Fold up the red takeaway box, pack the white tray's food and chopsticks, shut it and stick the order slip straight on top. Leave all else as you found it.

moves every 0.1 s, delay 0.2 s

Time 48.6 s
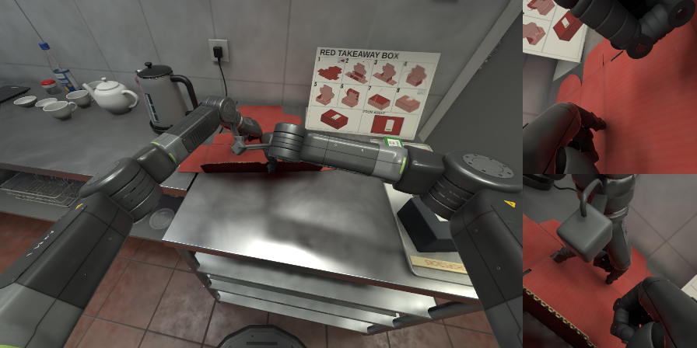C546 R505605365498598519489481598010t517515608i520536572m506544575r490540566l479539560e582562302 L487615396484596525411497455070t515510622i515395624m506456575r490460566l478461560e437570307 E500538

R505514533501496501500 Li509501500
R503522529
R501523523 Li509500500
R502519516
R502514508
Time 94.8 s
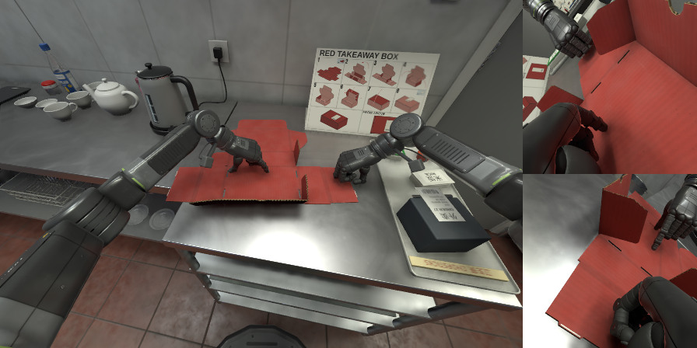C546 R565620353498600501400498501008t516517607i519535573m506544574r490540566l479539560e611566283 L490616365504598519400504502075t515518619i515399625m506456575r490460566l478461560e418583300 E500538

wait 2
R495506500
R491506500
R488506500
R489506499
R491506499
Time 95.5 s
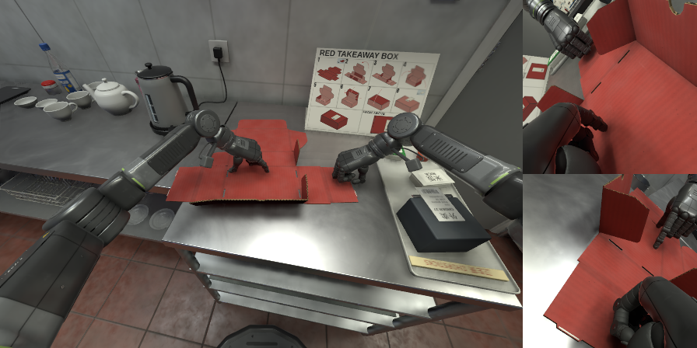C546 R564620353500600501400500502008t516517606i519535573m506544574r490540566l479539560e611566283 L490616365504598519400504502076t515518619i515398625m506456575r490460566l478461560e418583300 E500538

hold
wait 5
R494504499
R494502499
R494501499
R494500499
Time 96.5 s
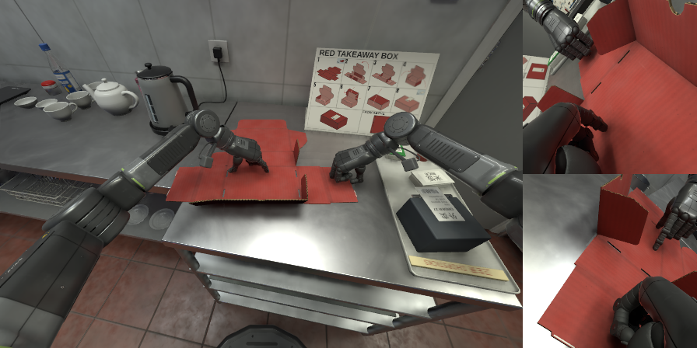C546 R562620353501600501400501502010t516514607i519535573m506544574r490540566l479539560e610566284 L489616365504598519400504502076t515518619i515399625m506456575r490460566l478461560e417583300 E500538

R494499499
R494498499
R494496499
R494494499
R494494500 Li502510502
hold
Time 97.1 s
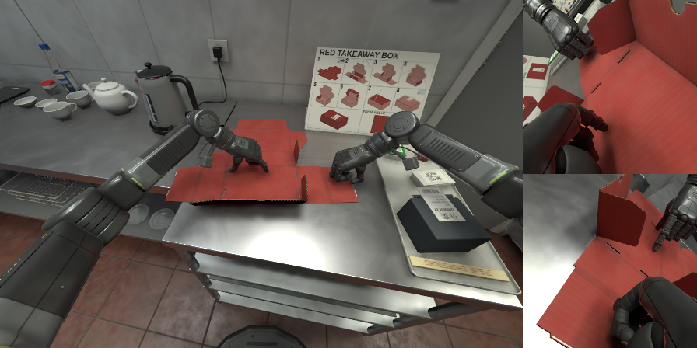C546 R562619352500600500400500502011t516514608i519535573m506544574r490540566l479539560e610566283 L489616364505598519400504502076t515518619i516399625m506456575r490460566l478461560e417583299 E500538

hold
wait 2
Li503510503
hold
hold
Lt502498501
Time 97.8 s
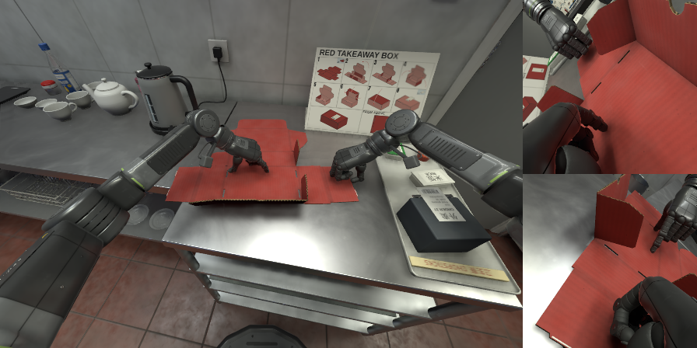C546 R562618352500600500400500502011t516513608i519535573m506544574r490540566l479539560e610565283 L489616364505598519400504503076t515518619i516399625m506456575r490460566l478461560e417583299 E500538

hold
hold
hold
hold
hold
Li502510502
hold
hold
hold
Lt501498501
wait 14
R494496499
R494493499 Li503510503
R493491499
R493492499
Li503509502
Li503508502
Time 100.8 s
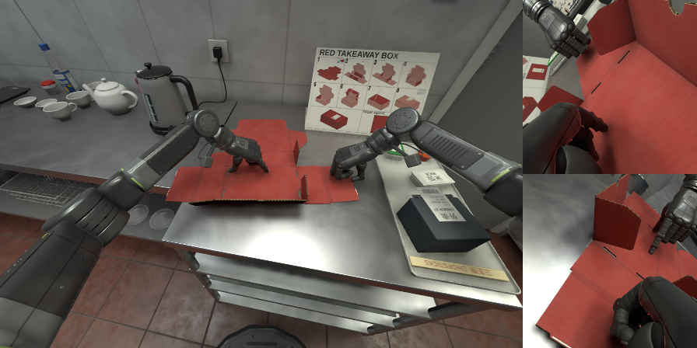C546 R562617352500600500400500502011t516513608i519535573m506544574r490540566l479539560e610565283 L489616364505598519400504503075t515518618i515399625m506456575r490460566l478461560e417583299 E500538

hold
Li503508502
Li503507502
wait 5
Li503507501
R494497500
R493494499 Li503506502
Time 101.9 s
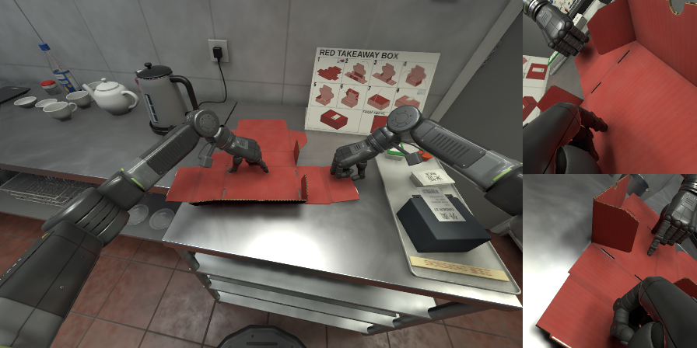C546 R561615352500600500400500502012t516513608i519535573m506544574r490540566l479539560e610564283 L489616364505598519400504502075t515518619i515399625m506456575r490460566l478461560e417583299 E500538

R492492499 Li503507502
R491491499 Li503509502
R490491499 Lt501498501i503509502
R489491499
R487490499 Li503510503
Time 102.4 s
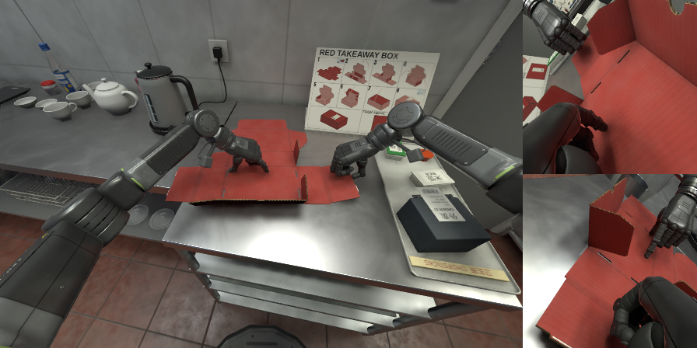C546 R561613352500600500400500502012t516513608i519535573m506544574r490540566l479539560e610563284 L489616364505598519400504502076t515518619i515398625m506456575r490460566l478461560e417583299 E500538

R486490499
R484490499
R483491499e496494505
R483493499
hold
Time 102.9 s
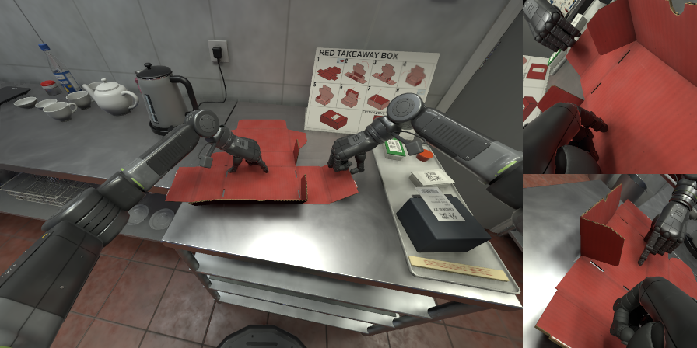C546 R558608352500600500400500502013t516512608i519535573m506544574r490540566l479539560e610562285 L489616365505598519400504502075t515518619i515399625m506456575r490460566l478461560e417583299 E500538

hold
hold
Li503509502
hold
hold
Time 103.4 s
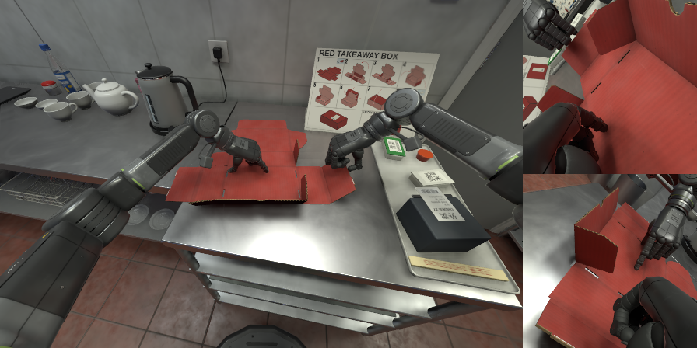C546 R555605353501600501400501502012t516513608i519535573m506544574r490540566l479539560e609560286 L489616365505598519400504502075t515518619i515399625m506456575r490460566l478461560e417583299 E500538

hold
hold
Li503510502
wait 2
R494504499
R498505499
R508511499
R517518499499500502500
R521521499499500504500
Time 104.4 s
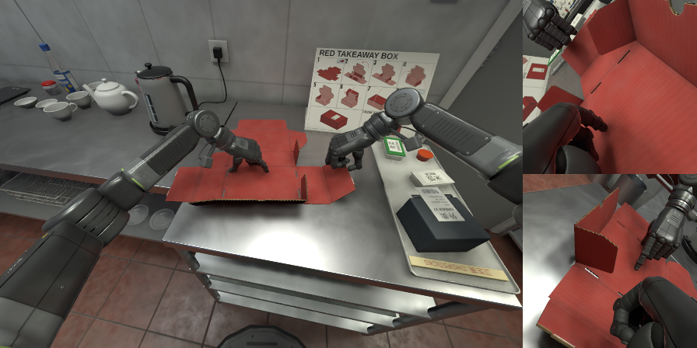C546 R556605353501600501400501502011t516513608i519535573m506544574r490540566l479539560e609560286 L489616365505598519400504502075t515518619i515399625m506456575r490460566l478461560e417583299 E500538

R519522499500500507500
R513525500500500510500
R508524500500500510500 Li504510503
R503516500500500507500
hold
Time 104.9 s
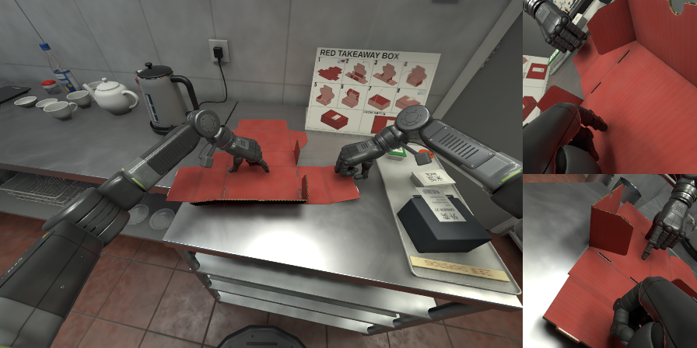C546 R564615352492600500400492502008t516516607i519535573m506544574r490540566l479539560e612566282 L490616364504598519400504502075t515518619i515398624m506456575r490460566l478461560e418583299 E500538

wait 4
Li503510502
hold
hold
R495501500
R490502500
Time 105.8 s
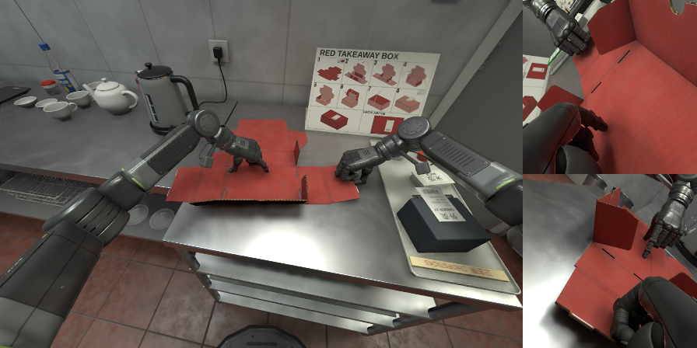C546 R565619352486599500401486502008t516517607i519535573m506544574r490540566l479539560e612569281 L490616364505598519400504502075t515518619i516398625m506456575r490460566l478461560e418583299 E500538

R485502500502500502500e500500501
R483499499504500504500
R485486495504500505500
R487472492503500505500
R487461494
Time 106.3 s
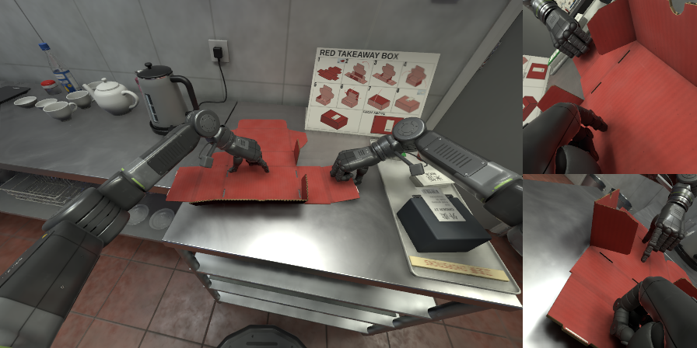C546 R560619352484599503401484501008t516517607i519535573m506544574r490540566l479539560e612569281 L490616364505598519400504502075t515518619i515398625m506456575r490460566l478461560e418583299 E500538

R485459497
R480460499500499501500
R476463500e495484508
R472466501
R468470501
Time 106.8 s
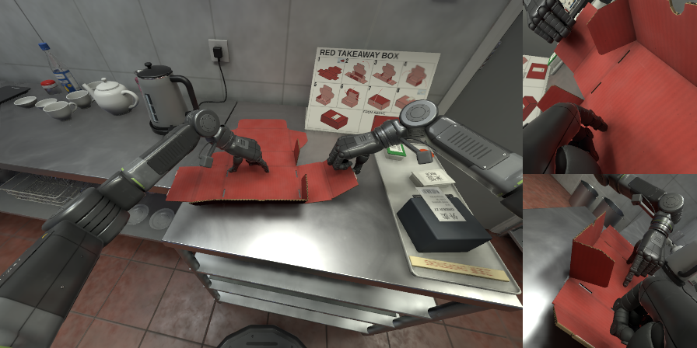C546 R553602350480598506402479500008t516516607i519535573m506544574r490540566l479539560e614564280 L490616364505598519400504502075t515518619i516398625m506456575r490460566l478461560e418583299 E500538

R464475500
R461480500
R460485500
R459489501e483492515
R459494501e482493515
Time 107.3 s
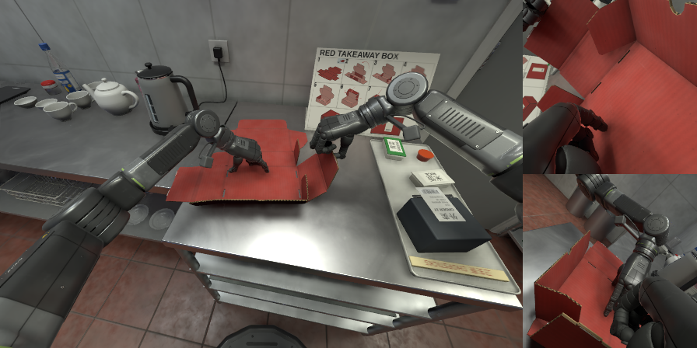C546 R537588350479598505402479500008t516516607i519535573m506544574r490540566l479539560e609559286 L490616364505598519400504502075t515518619i515398625m506456575r490460566l478461560e418583299 E500538

R461498501e482497513
R475500500e488499508
R493500500 Li502510503
R517500500
R536501500
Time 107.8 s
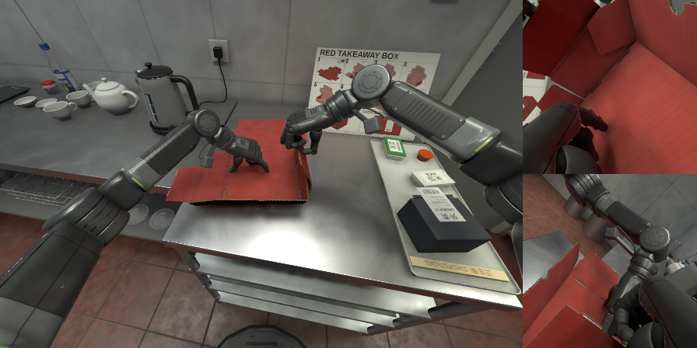C546 R519585350479598505402479500008t516516607i519535573m506544574r490540566l479539560e600556293 L490616364505598519400504502075t515518619i516398625m506456575r490460566l478461560e418583299 E500538

R547505500
R547510499
R544516500e519506483 Li503510502
R541522500e517506484
R538528500 Li503509502
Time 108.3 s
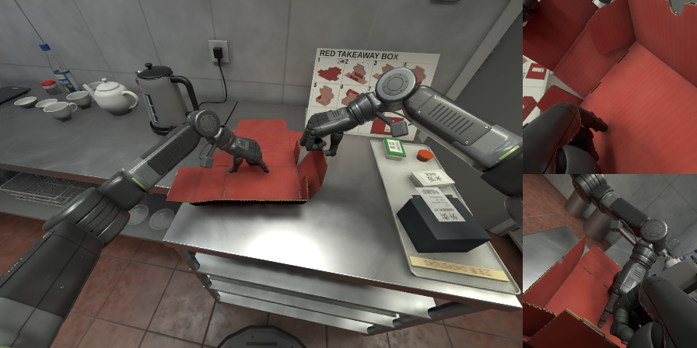C546 R534587350479598506402479500008t516516607i519535573m506544574r490540566l479539560e608559287 L490616364504598519400504502075t515518619i515399625m506456575r490460566l478461560e418583299 E500538

R534527500500500500500 Li503510502
R532509500500500505500
R528487500500500509500
R519469500500500505500 Li503510503
R509463500499500497500
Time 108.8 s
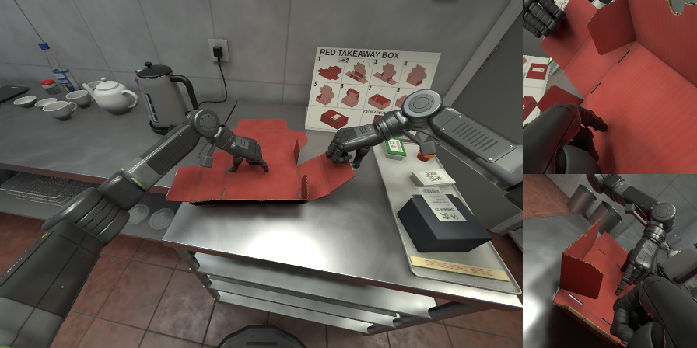C546 R553597350477597506403476500008t516516607i519535573m506544574r490540566l479539560e615563279 L490616364505598519400504502075t515518619i515398625m506456575r490460566l478461560e418583299 E500538

R501473500
R499489500 Lt502498501
R500499500500500499500
hold
hold
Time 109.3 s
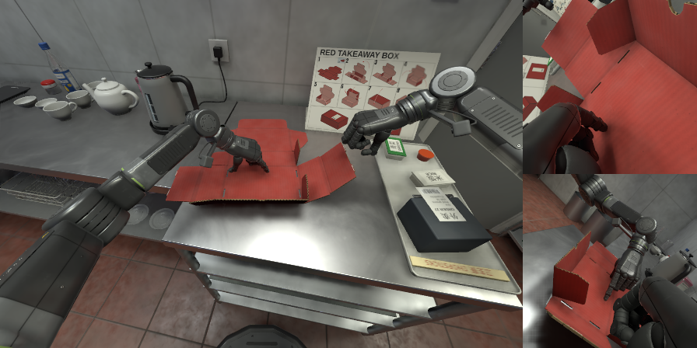C546 R558585350475597505403475500008t516516607i519535573m506544574r490540566l479539560e616559279 L490616364505598519400504502075t515518619i515398625m506456575r490460566l478461560e418583299 E500538

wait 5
Li504510502
R496499502500500499500t501509501i502507517 L498512498t501491505i502511503
R484495506502501495500t501506500i499530533e494491507 L498499498t500484505i500512501
R472491511504501491500t500499499i498537529e488485513 L498484498t500481505i500514497
R464488512506501489500t498489504i494536520 L498470498t501483504i500512497
R462487511506501489500t498486512i495527518 L498460498i500507489
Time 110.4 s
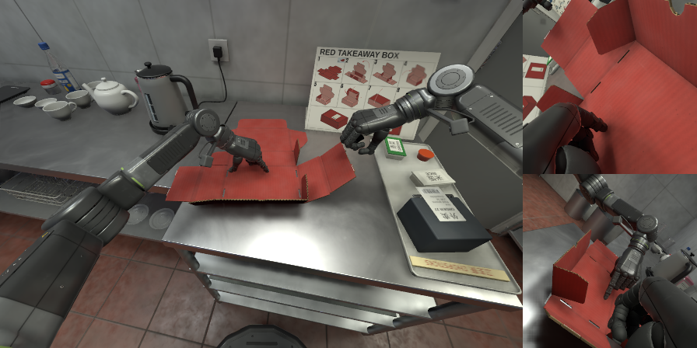C546 R556585350478597506402478500007t517522607i521544592m506544574r490540566l479539560e614557280 L489615364503598518400503502071t514514621i515400625m506456575r490460566l478461560e418582299 E500538

R463487510506501489500t499486516i497521518 L499459497i501509485
R464490511505501490500t499483512i499518511 L496462499500499500500t500500497i501507488e500479506
R463499511504501493500t501484505i500515503 L486472503498494499500t500495493i500503493e493484502
R462508509502501496500t502487500i501512499 L473482508496489497500t500490486i500501498e486491497
R460516507t501492499 L464491511495486495500t500489484e482498494
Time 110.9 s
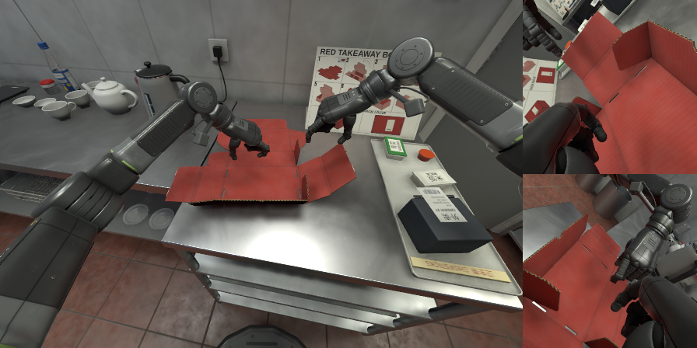C546 R540580357496599515400496501052t515502623i515594625m506544574r490540566l479539560e605550289 L489599363501598518400500502043t515496625i516421610m506456575r490460566l478461560e418573301 E500538

R460518506t499495499 L458494513494484494500t501486496i501509498m500500498r500500499l501499498
R460520506 L456496513494482494500t499504504i500501500m500501500r501500500l501500499
R461520506e473506514 L457496513494482494500t500501496i500498500
R464522505 L460500514494484495500t500502493m500500501r500500501
R471525505 L465508514494487498500
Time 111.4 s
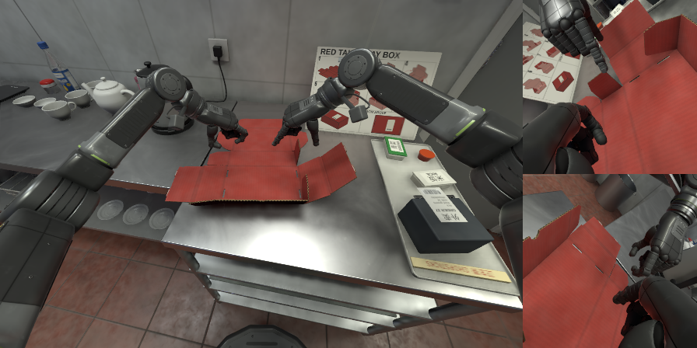C547 R523585361500599516400500502071t515488623i516604624m506544574r490540566l479539560e592551297 L474594368504599511402506481025t516481612i517427607m506456574r490460566l479461559e409571298 E500538

R484533502 L475521515496492502500
R494540500 L485532516497497505500
R501544499 L491537515497500506500
R502542499e498520499 L493535513498500506500
R501533499 L496531507
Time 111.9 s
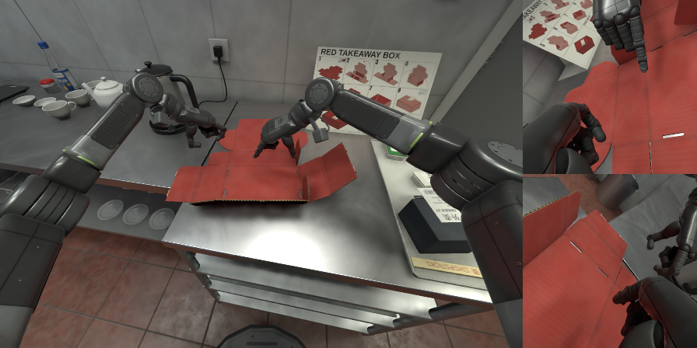C547 R509601363500599517400500502072t515488623i516604624m506544574r490540566l479539560e584557301 L457600376505600502409506459029t516484607i516422607m506456575r490460566l479461559e407572297 E500538

R500523499 L499525502
R500518499 L500514499
R501516498 L500505499
R501517498t501502501
hold
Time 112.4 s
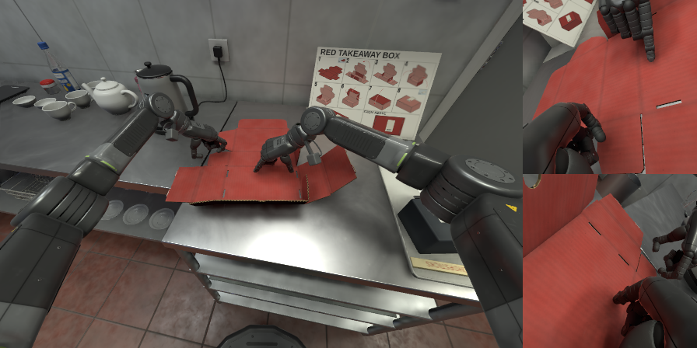C546 R508616364499598517400499502073t515486622i515604624m506544574r490540566l479539560e584565300 L454615380500600500409500459029t516484607i516422607m506456575r490460566l479461559e412575299 E500538

Rt503503501i502503499
Rt503504502
Rt504504502i502504499
Rt504505502
hold
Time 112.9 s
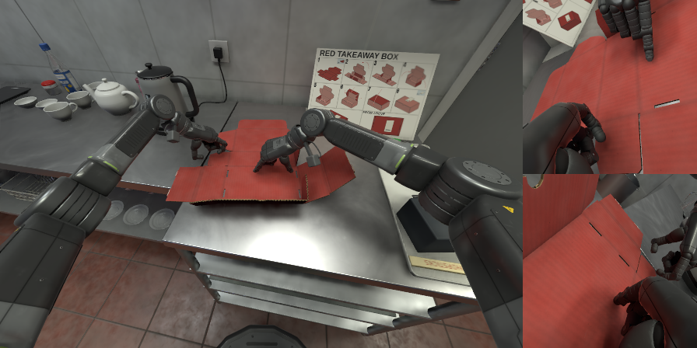C546 R508616365499598518400498502073t513485622i514604624m506544574r490540566l479539560e583565301 L454615381500600501409500459029t516484607i516422607m506456575r490460566l479461559e412575300 E500538

R502516499t504506502i502504499 L500499502
hold
Rt505507503 L501499502
Ri503502500
Rt505508503
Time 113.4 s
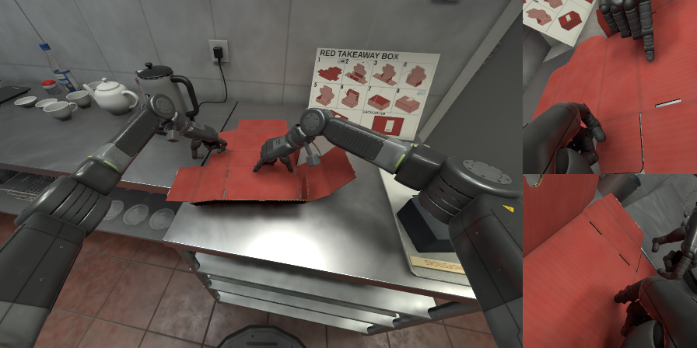C546 R508616365500598518400499502075t514485622i514606623m506544574r490540566l479539560e583565301 L454615381500600501409500459029t516484607i516422607m506456575r490460566l479461559e413575300 E500538

Ri503501500
Rt505508503 Li504506503
Ri503500501
Rt505509503 Li504511496
Ri502499501 Li503511496
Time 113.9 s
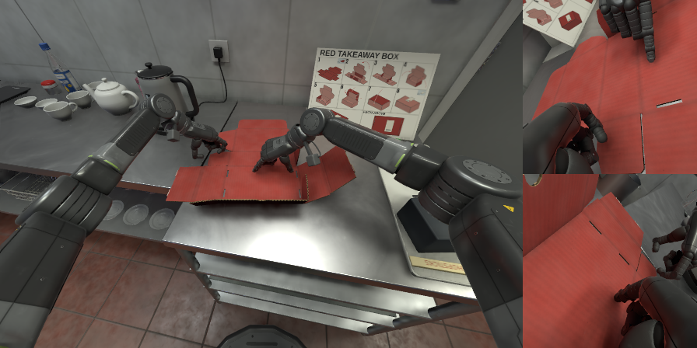C546 R508616365500598518400500502074t515486622i515607623m506544574r490540566l479539560e583565301 L454615381500600501409500459028t516484607i519425609m506456575r490460566l479461559e413575300 E500538

Ri502498501 Li502511495
Li501510494
Rt505510503i502498501 Li500509494
Li499509493
Rt505511503i502498501 Li499508493
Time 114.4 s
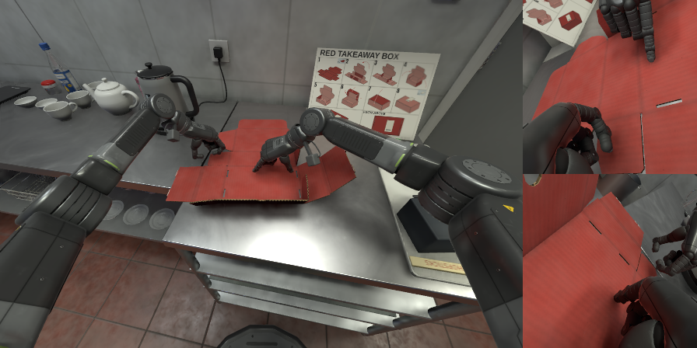C546 R508616365500598518400500502074t515486622i515607623m506544574r490540566l479539560e583565301 L454615381500600501409500459020t516484607i522441603m506456575r490460566l479461559e413575300 E500538

Li499507492
Rt505512503 Li499507492
Ri502497501 Li499506492
Rt505513504 Li500505492
Li500505492
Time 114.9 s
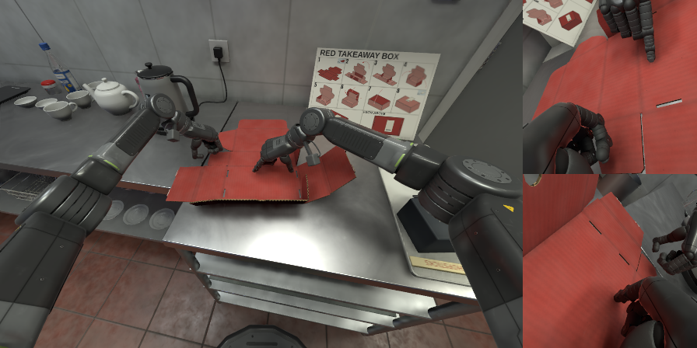C546 R508616365500598518400500502075t515486622i515607623m506544574r490540566l479539560e583565301 L454615381500600501409500459014t516484607i521454591m506456575r490460566l479461559e413575300 E500538

Rt505514504i502497501 Li500504492
L501500500i499504492
Rt505515504 Li499504493
Li499503494
Rt505516504
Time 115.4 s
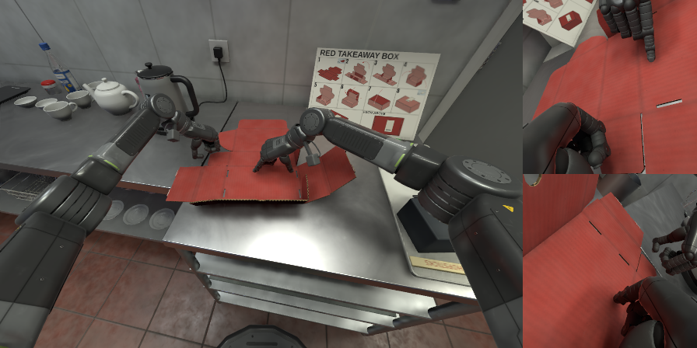C546 R508616365500598518400500502074t515486622i515606624m506544574r490540566l479539560e583565301 L455615381500600501409500459009t516484607i520462577m506456575r490460566l479461559e413575300 E500538

hold
hold
Rt505517505i501497501 L502506500
L504512500
Rt505518505 L504516500
Ri502497501 L504514500
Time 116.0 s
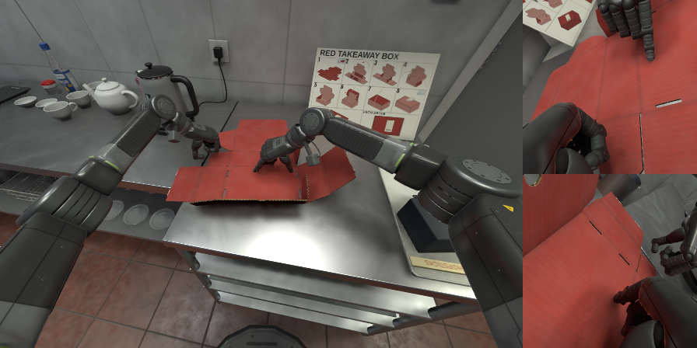C546 R508616365500598518400500502074t515486622i515606624m506544574r490540566l479539560e583565301 L455617381500600501409500459008t516484607i519464572m506456575r490460566l479461559e413575300 E500538

L506510500
L508505500
Rt506517505 L510505500
L509505500
Rt506518505 L508505500
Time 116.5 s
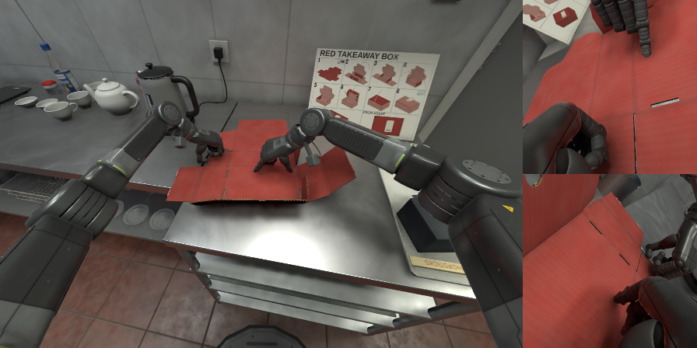C546 R508616365500598518400500502073t515487623i515606624m506544574r490540566l479539560e583565302 L457620382500600501409500459008t515483607i519464572m506456575r490460566l479461559e415577300 E500538

hold
Rt506518504 L506503500
Ri502498500 L505501500
Ri502499500 L505499500
L505497500
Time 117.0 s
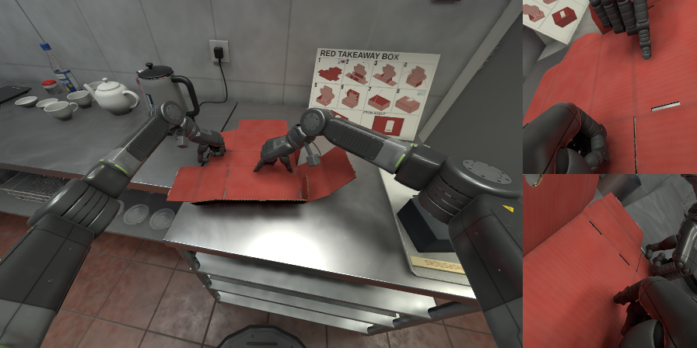C546 R509616365500598518400500502073t515486623i515605624m506544574r490540566l479539560e584565302 L458620381499600501409500459010t514485607i519464572m506456575r490460566l479461559e416577301 E500538

Ri502500500 L506494500
L506492500
Rt506519505i502500500 L507490500e499493502
Ri502500500 L507489500
Ri502501499 L508487500
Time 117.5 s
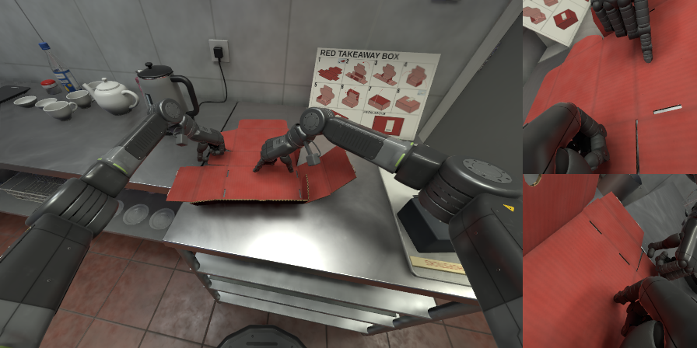C546 R509616365501598518400500502073t515487623i515606623m506544574r490540566l479539560e583565301 L459618381500600501409500459011t514486608i519464572m506456575r490460566l479461559e415577300 E500538

L509486500
Ri502501499 L511485500
Ri502501499 L513485500
Rt505517504 L515485500
L516487500
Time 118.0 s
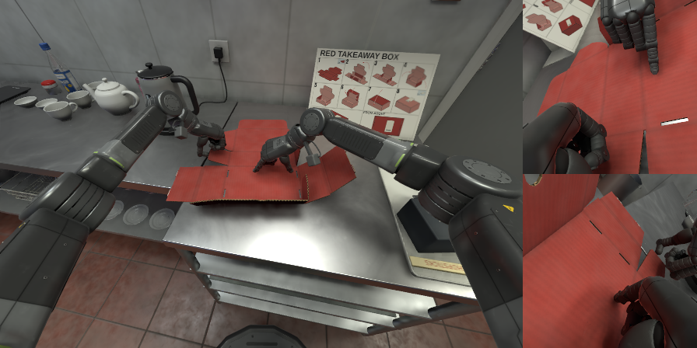C546 R509616365501598518400500502073t515488623i515607623m506544574r490540566l479539560e583565301 L460612381500600501409500459011t514486608i519464572m506456575r490460566l479461559e415574301 E500538

Ri502502499 L513492500
L506498500
L496507500
Ri502502499 L487514500
L482518500500500498500
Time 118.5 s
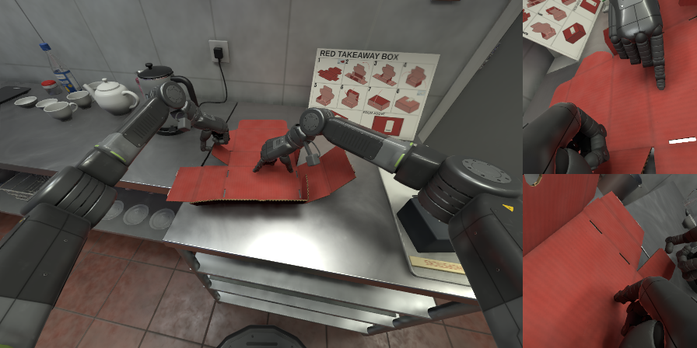C546 R509616365501598518400501502073t515488623i515607623m506544574r490540566l479539560e583565302 L463607381500600501409500459009t514485607i519464572m506456575r490460566l479461559e416571303 E500538

Rt506516504 L482518501502500495500
L486520501504500492500
L492522500505500490500
Ri501502499 L497516500503500492500
hold
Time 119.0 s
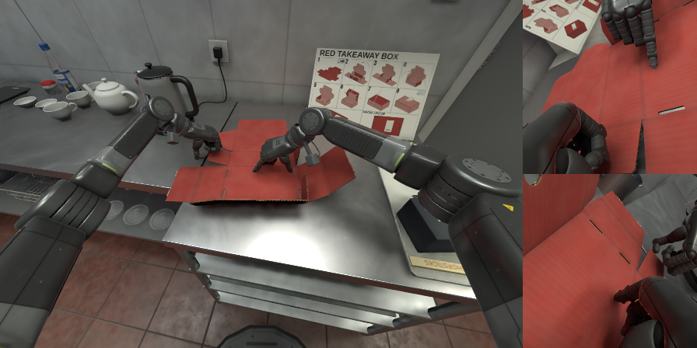C546 R509616365501598518400501502073t515488623i516608623m506544574r490540566l479539560e583565301 L456616381508600504409509459008t516484607i519464572m506456575r490460566l479461559e412577299 E500538

hold
hold
Rt505515504
hold
L501500500
L505500500501500499500
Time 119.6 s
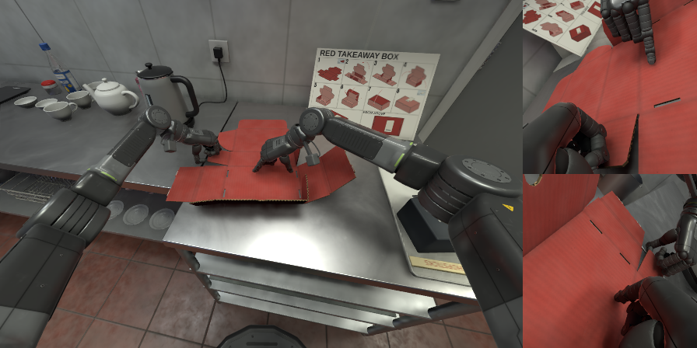C546 R509616365501598518400501502073t515488623i515608623m506544574r490540566l479539560e583565301 L456619381513599506410514460008t516484607i519464572m506456575r490460566l479461559e411580297 E500538

Rt506514503 L510500501
L513500501501500498500
Rt506513503 L514498502
L517488502499500502500
L521476502497500505500
